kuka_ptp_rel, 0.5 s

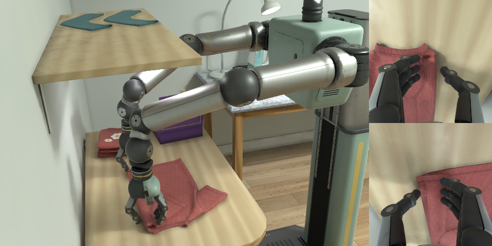R joints 92 2 -125 44 -65 25 -42, 684 -108 40, 1 -1 -100, -100 1 -1, 40, tips 0 -30 145, 23 28 147, 0 28 146, -23 28 146. L joints 92 10 -126 47 -64 25 -50, 684 194 33, -1 1 -100, 100 -3 -1, 41, tips 0 30 145, 23 -29 147, 0 -29 146, -23 -28 146. Torso joints 707. Base. Camera 768 1107 750, -21 -89 -41, -97 25 -5

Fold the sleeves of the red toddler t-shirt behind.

R: PTP_REL {A1 3.82, A2 2.48, A3 2.37, A4 5.69, A5 -2.57, A6 -1.00, A7 1.33}
R: GRIP(40.3)
L: PTP_REL {A1 3.85, A2 2.53, A3 1.87, A4 5.44, A5 -2.68, A6 -0.89, A7 1.01}
L: GRIP(40.4)
